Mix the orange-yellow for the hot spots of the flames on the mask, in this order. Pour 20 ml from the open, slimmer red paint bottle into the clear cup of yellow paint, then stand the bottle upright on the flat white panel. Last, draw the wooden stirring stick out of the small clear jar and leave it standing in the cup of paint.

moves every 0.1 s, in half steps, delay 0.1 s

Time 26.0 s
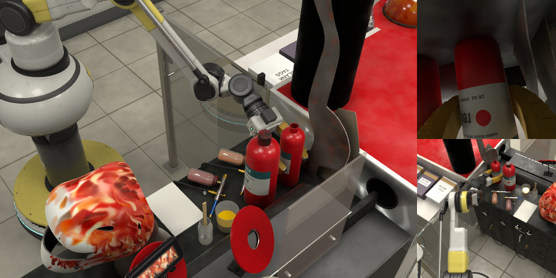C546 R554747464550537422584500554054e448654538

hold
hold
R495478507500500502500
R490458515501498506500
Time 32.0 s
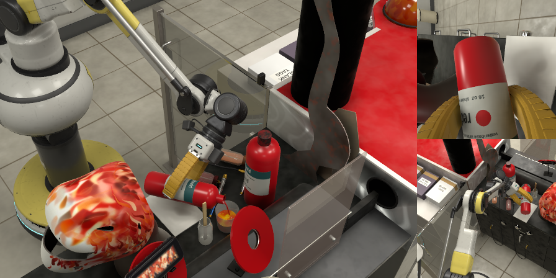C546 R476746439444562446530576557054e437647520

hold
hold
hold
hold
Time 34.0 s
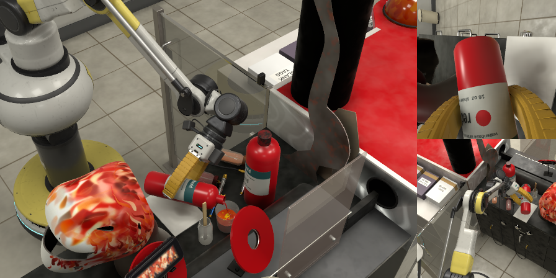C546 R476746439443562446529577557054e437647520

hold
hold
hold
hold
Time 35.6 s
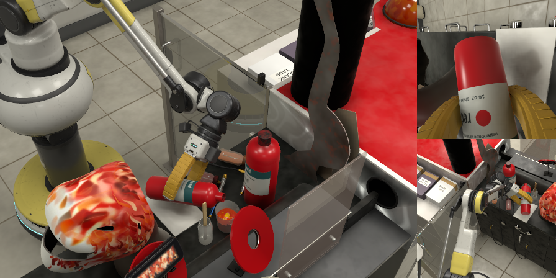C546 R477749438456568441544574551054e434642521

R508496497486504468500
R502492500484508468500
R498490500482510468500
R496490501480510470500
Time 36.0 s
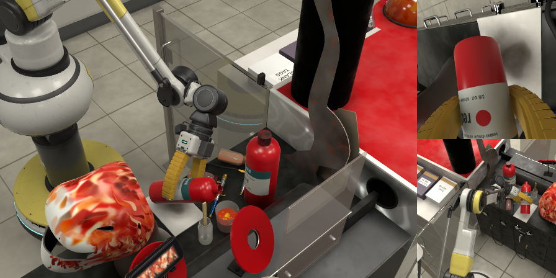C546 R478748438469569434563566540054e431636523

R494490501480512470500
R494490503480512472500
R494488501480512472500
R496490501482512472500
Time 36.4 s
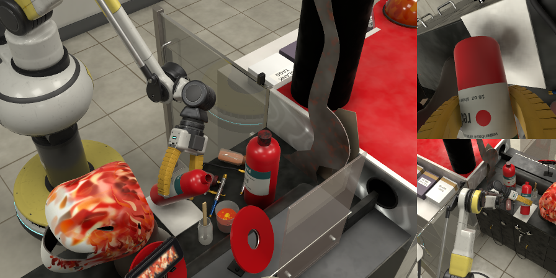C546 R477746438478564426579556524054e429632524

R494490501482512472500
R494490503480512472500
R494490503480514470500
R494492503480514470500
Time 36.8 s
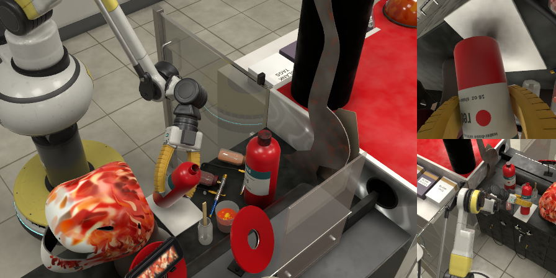C546 R475744438484556419592539509054e429632525

R494490501480512472500
R496490501480512472500
R494494501482512474500
R494496501483510476500
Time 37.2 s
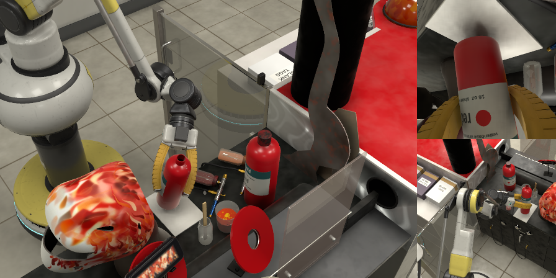C546 R474742438487547413598520496054e431633526

R496500501485508478500
R496502503487508481500
R496508503490508485500
R498512502492506487500
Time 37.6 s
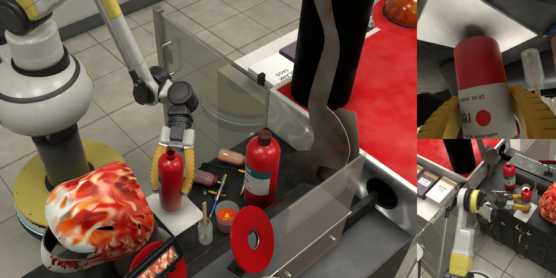C546 R473743439488540409599505489054e433636525

R498516500495504493500
R498516500497502496500
R500510500
hold
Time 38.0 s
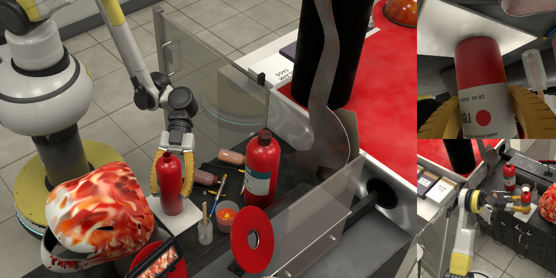C546 R473746438488538408599500487054e435640524

hold
R500500500500500500523
hold
hold
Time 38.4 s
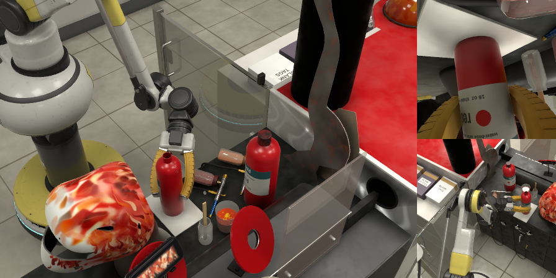C546 R473746438488538408599500487054e435640524

hold
hold
hold
hold
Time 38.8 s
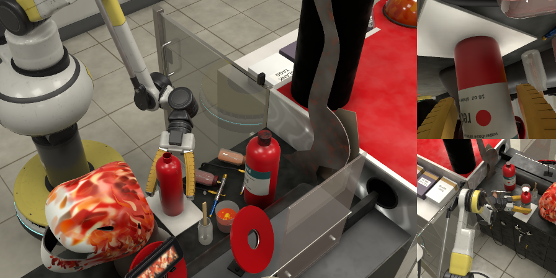C546 R473746438488538408599500487082e435640524

hold
R502480512502502498500
R503456524506506497500
R504430532510512497500
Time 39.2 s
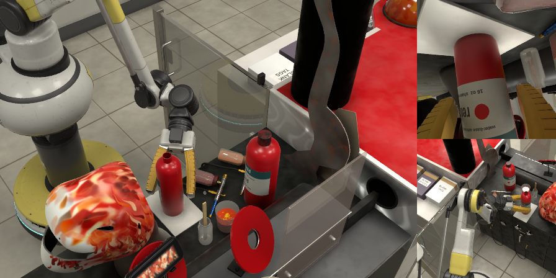C546 R474744440487539409599500486082e434639525

R506416531514516496500
R508406529518520496500
R508398529519524493500
R507396525519526493500
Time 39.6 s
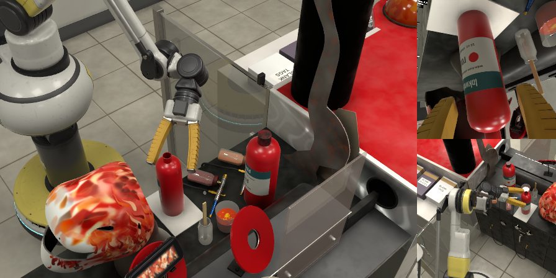C546 R475722448476552418596499470082e422619535

R507400521519526493500
R511414511521526491500
R516430500523526489500
R520454483522524487500
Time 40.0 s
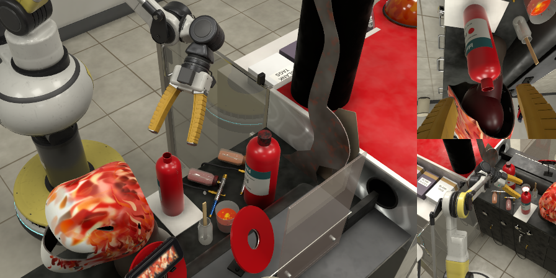C546 R478703451465567434588499452082e415612538

R523474473522524487500
R527494460522522485500
R532512449522522483468
R533530441524522481500
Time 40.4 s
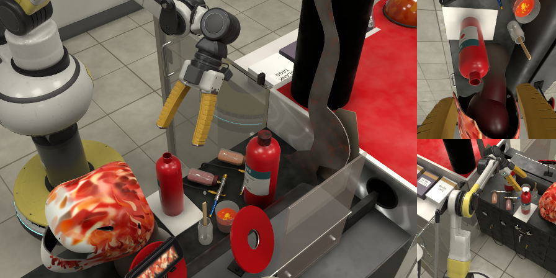C546 R484701443463580453578499437082e418618530

R534542435521520479500
R534550433519518479500
R534552435517514480500
R530552439516512482500
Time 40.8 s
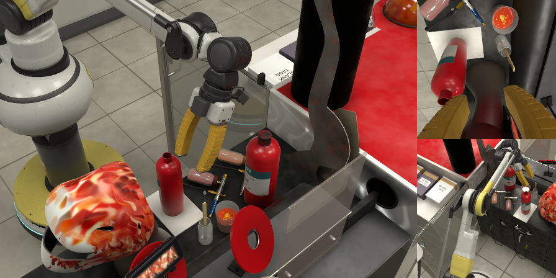C546 R491710429469591472568500427051e425634516

R525548446512510484500
R519542457508508487500
R516534466507506491500
R509520477503504494500
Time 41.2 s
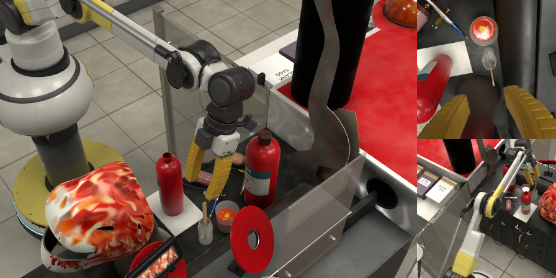C546 R495719420476595481563501422051e428651507

hold
R500500502
hold
hold
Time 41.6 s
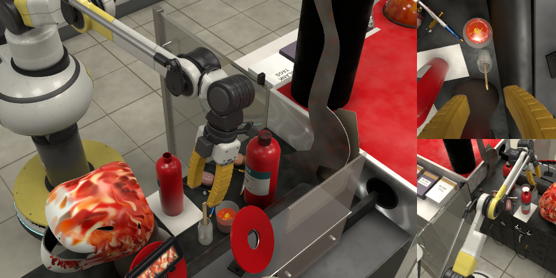C546 R495720419477596482562500422051e428652506

hold
R500520498
R500542498
R502550498
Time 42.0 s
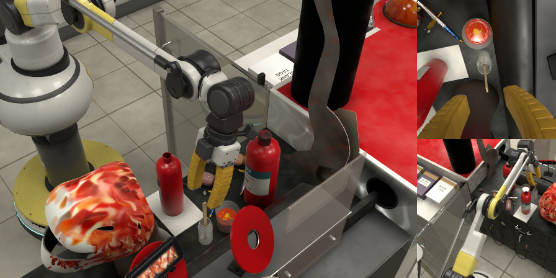C546 R495724419477596481562500422051e429652506

R502546500
R500540500
R500532500
R500518500
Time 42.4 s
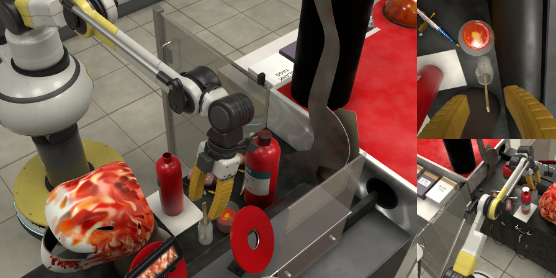C546 R496733419477596481562500422051e429655505

hold
hold
R500500500500500500460
R500500500500500500460
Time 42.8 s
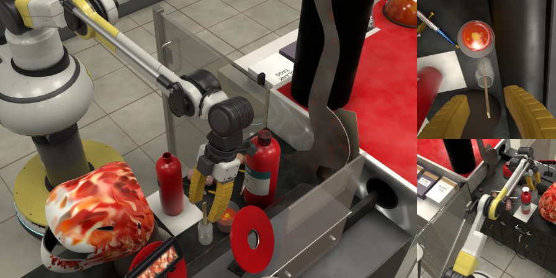C546 R496734419477596481562500422051e429655505

R500500500500500500460
hold
R500500500500500500460
R500500500500500500478
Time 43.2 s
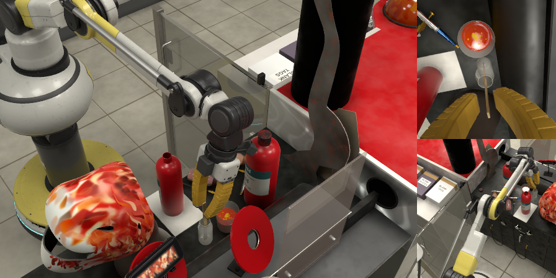C546 R496734419477596481562500422011e429655505

hold
hold
hold
R500500500
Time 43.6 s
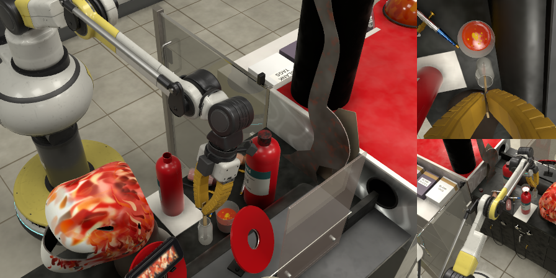C546 R496733419477596481562500422000e429655505

hold
hold
R500482500
R500462500
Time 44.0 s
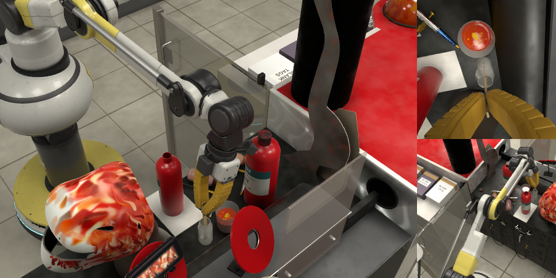C546 R496732419477596481562500422000e429655505

R500442500
R500436500
R500434500
R500440500
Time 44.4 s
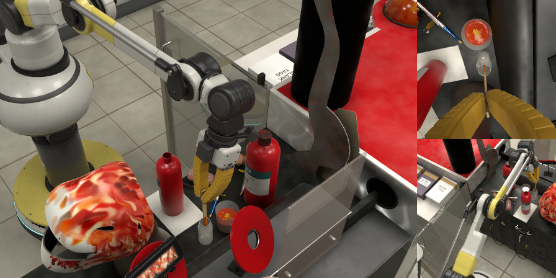C546 R496719419477596482562500422000e429652506

R500446500
R500458500
R500474500
R500492500
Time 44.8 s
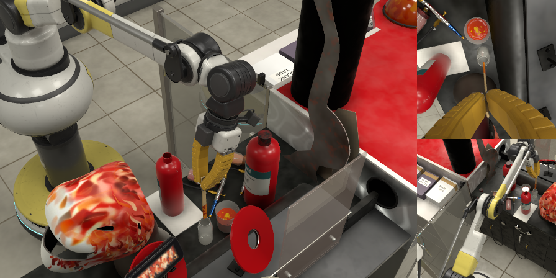C546 R496710419477596482562500422000e428652506

hold
hold
R502502502509500491500
R504504503516500482500
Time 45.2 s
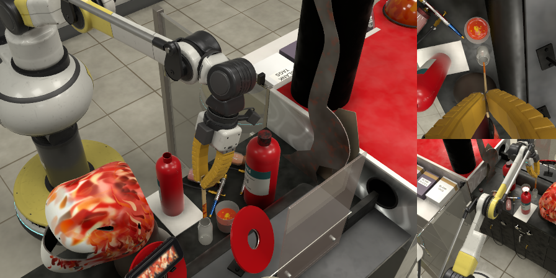C546 R496710419479596483562500422000e428651506

R504508503521500475500
R505512505524500471500
R507514505524500469500
R507520505524500471500
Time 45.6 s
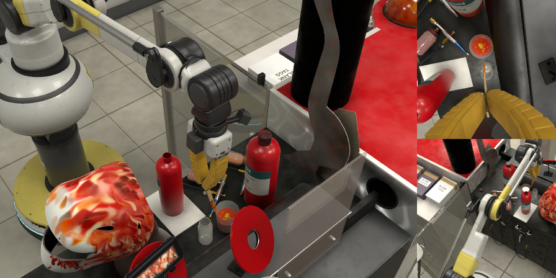C546 R497712420496600497562500422000e424649503

R507540507521500475500
R507560505517500480500
R507568505510500487500
R507568505
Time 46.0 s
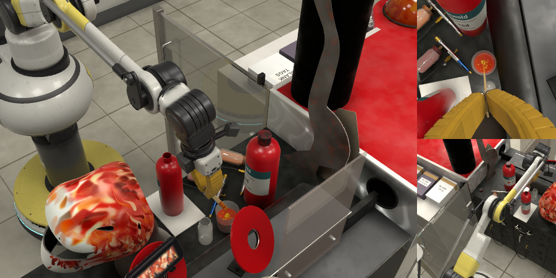C546 R499723421513599510562500422000e419648499

R507560507
R507550505
R504536503
R504526503
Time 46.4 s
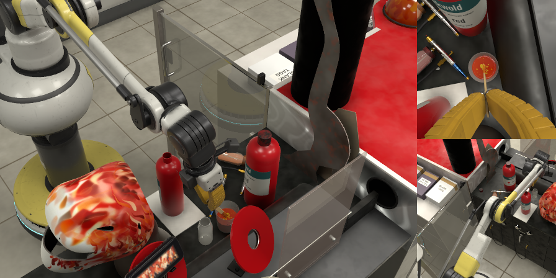C546 R500734422514598511562500422000e420650499

R503514504
hold
hold
hold
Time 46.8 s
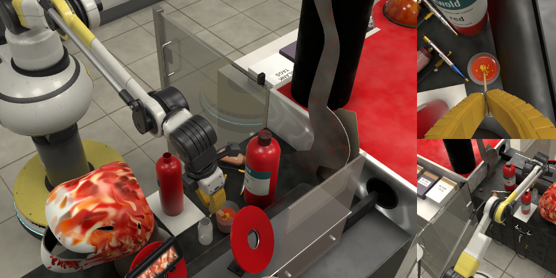C546 R500736423514598511562500422000e421652499

hold
hold
hold
hold
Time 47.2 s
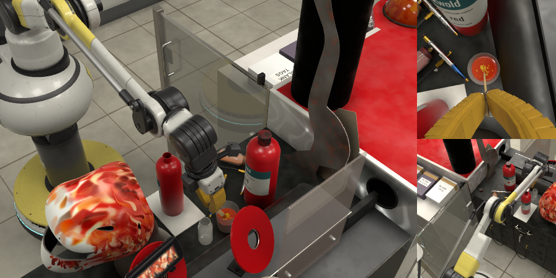C546 R500736423514598511562500422000e421652499

R500500500500500500540
R500500500500500500540
R500500500500500500540
R500500500500500500540
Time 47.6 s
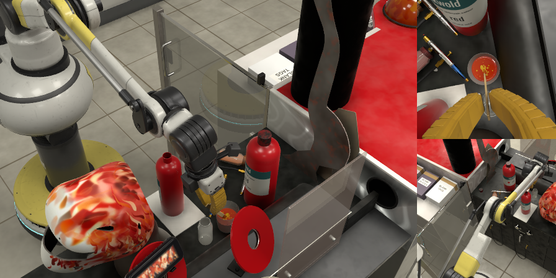C546 R500736423514598511562500422034e421652499

R500500500500500500522
hold
hold
hold
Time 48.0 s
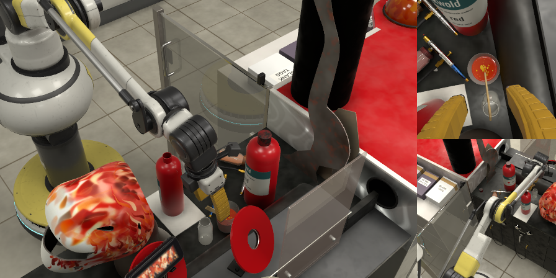C546 R500736423514598511562500422057e421652499

hold
hold
hold
hold
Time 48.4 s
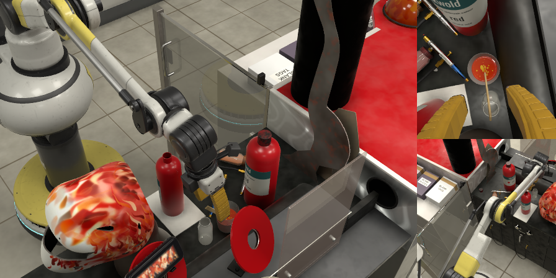C546 R500736423514598511562500422057e421652499

hold
hold
hold
hold
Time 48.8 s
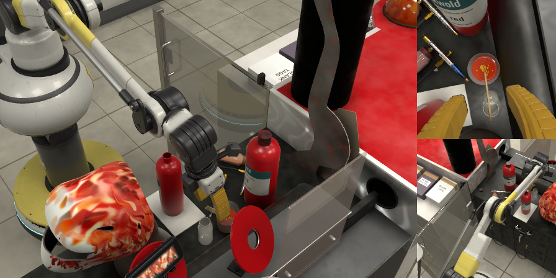C546 R500736423514598511562500422057e421652499

hold
hold
R500480502
R503456504500500502500
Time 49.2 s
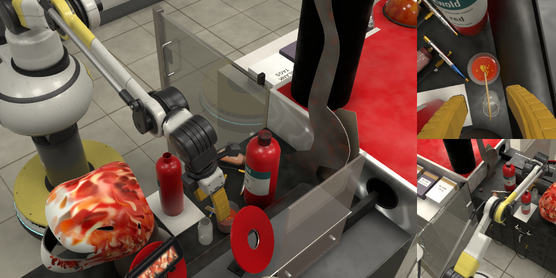C546 R500736423514598511562500422057e421652499

R505434505497500504500
R505424507495500505500
R506420511493500507500
R504422512493500509500
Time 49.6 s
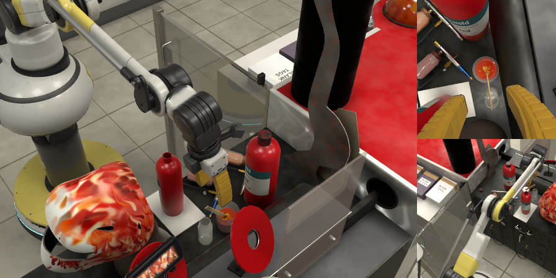C546 R501719424510599508562500422057e421646502

R506432511491500511500
R504440512491500511500
R503448510491500509500
R501458508493500507500
